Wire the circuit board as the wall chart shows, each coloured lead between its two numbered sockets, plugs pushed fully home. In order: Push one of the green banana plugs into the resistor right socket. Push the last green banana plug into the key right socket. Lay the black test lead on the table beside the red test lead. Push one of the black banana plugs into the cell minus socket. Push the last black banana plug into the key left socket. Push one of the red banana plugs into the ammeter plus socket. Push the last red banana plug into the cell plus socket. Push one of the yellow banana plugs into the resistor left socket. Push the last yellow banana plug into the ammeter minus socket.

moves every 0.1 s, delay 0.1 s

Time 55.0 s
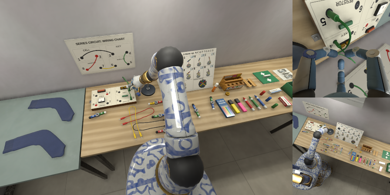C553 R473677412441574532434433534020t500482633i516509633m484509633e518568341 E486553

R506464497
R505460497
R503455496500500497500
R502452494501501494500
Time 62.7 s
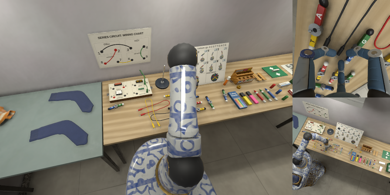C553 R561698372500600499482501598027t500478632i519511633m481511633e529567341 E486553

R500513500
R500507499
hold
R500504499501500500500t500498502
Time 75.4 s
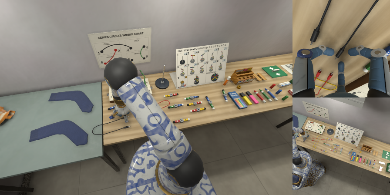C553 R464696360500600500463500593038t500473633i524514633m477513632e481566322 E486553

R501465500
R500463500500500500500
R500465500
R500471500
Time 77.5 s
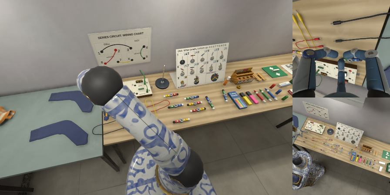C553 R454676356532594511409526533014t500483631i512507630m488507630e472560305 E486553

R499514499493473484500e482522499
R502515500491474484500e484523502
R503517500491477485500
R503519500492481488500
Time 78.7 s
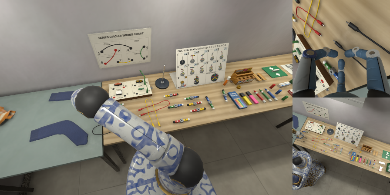C553 R456691357554582520423558472019t500482632i516509633m485509633e460578306 E486553

R515508506500500501500
R516514507
R514518506
R508517503
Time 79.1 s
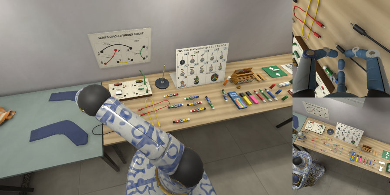C553 R461695359554582520423557472019t500482632i516509633m485509633e460579308 E486553

R503513501
R500507500
hold
hold
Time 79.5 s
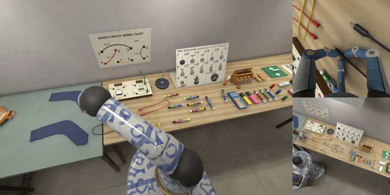C553 R462700360554582519423557472018t500482632i516507632m485508632e460583310 E486553

Rt500503500i498501500m502500500
R500501500t500505500i496499500m504498500
Rt500505500
R500501500t500505500i496499500m504498500
Rt500499500i496499500m504498500
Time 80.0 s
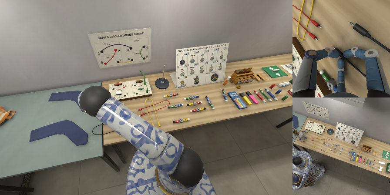C553 R462700360554582519423557472012t500486632i513506632m488506632e460583310 E486553

R500502499i496499500m504498500
Rt500501499i499500499m502500499
Rt500504498i497500498m503499497
R500498500
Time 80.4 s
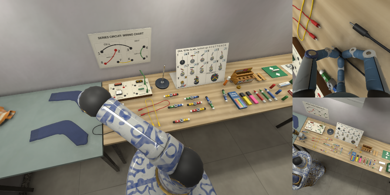C553 R462700359554582519423557472008t500486632i511505632m490505633e460583310 E486553

R500494500t500503500
R500489500t500501501
R500487500i498499499m502499499
R500486500t500501500i497499499m503499499
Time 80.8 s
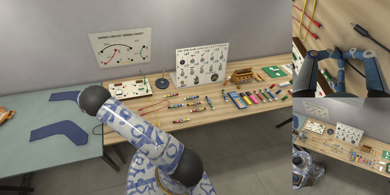C553 R462697359554582520423557472005t500489631i510505631m491505631e460581310 E486553

R500484500
R500484500
R501486500
R500492500
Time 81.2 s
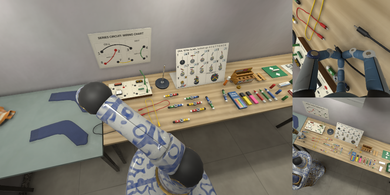C553 R462690359554582520423557472005t500490632i510505632m491505632e463575308 E486553

hold
hold
hold
R500489501500501501500
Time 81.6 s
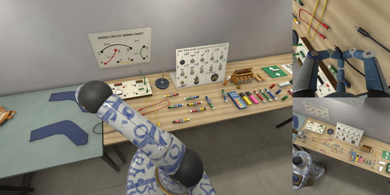C553 R462689359554582520423557472005t500490632i510505632m491505632e463575308 E486553

R500478503500501503500
R498467508500501509500m503499498
R495462515499502516500
R492463524499503522500
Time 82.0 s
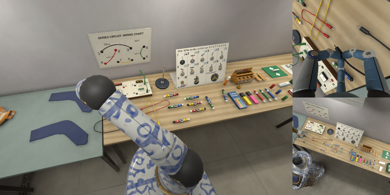C553 R462681361548585519419552473005t500490632i510505632m491505632e468567308 E486553

R489469531500504525500
R487479536500504527500i497499498
R486487540500504528500
R485495544499505528500
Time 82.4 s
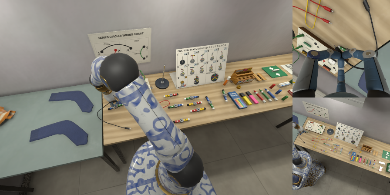C553 R456668373516597517405520478005t500490632i510505632m491505632e484555314 E486553

R483500546497506527500
R483502548494506527500
R483503548492505527500
R483503548491505527500
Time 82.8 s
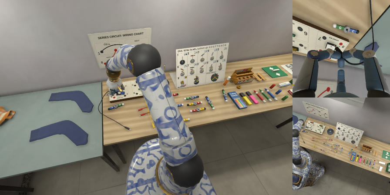C553 R448667392479597513403481486005t500490632i510505632m491505632e499560330 E486553

R483504546491504527500
R485508542492503524500
R487513537494503519500
R491518524496502513500
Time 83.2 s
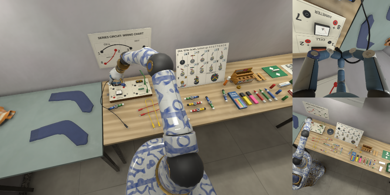C553 R440668411446584503416446496005t500490632i510505632m491505632e512581347 E486553

R495520511498501508500
R499520504
R499516502
R499510500
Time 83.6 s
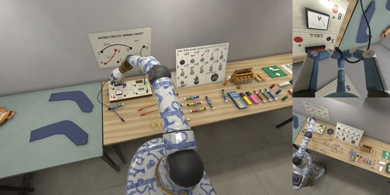C553 R437676418436577501423436500005t500490632i510505632m491505632e513597351 E486553

R500504499
hold
hold
hold
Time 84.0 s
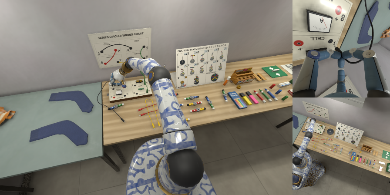C553 R437678418436577501423436500005t500490632i510505632m491505632e513599352 E486553

R501506500
R502512499
R502512499
R501510500
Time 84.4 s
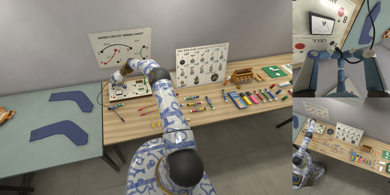C553 R437682418436577501423436500005t500490632i510505632m491505632e513600352 E486553

R500508501
R499507500
hold
hold
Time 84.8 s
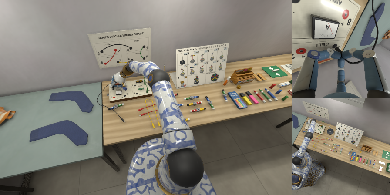C553 R437685418436577501423436500005t500490631i510505632m491505632e513603352 E486553

hold
R500502501t500503499i494498497m506497497
R500505502t500503498i494497496m506497496
R500507502t500503498i493497496m507496496
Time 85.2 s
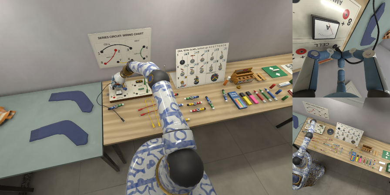C553 R437685419436576501423436500004t500491631i510505632m491505632e512604353 E486553

R499509500
R498510499
R499512499
hold
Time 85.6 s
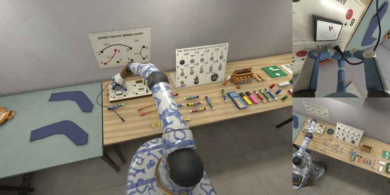C553 R437688419435576502424435500004t500492630i510506632m491505632e511606353 E486553

hold
R500503499t500501500
R500500499
R500497500
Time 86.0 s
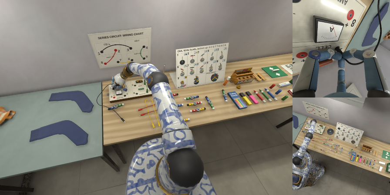C553 R437688419436576502424436500004t500493630i510506632m491506632e512607353 E486553

R500496500
R500496500t500502499i493496495
Rt500502499i493497495m508497495
hold
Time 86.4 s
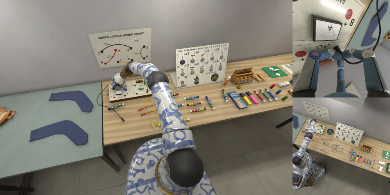C553 R437687419436577501423436500002t500493630i509504632m491503633e512606352 E486553

hold
Rt500501500i494498496m506498496
Rt500496501i499501498m501501498
R501498500t500491502i504504500m495504499
Rt500490502i506505500m493506500
Ri506505501m493505501
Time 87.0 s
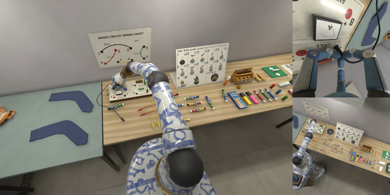C553 R437687419436577502423436500008t500487632i511506632m490505632e512605352 E486553

R500500499i504502501
hold
hold
hold
R501498500
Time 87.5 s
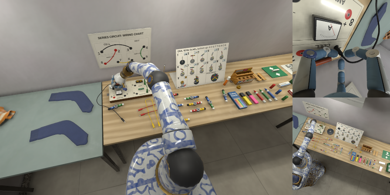C553 R437687419436577501423436500020t500482633i516509633m484509633e512605352 E486553

R504494500
R508488500
R512479500
R514472499e509473497
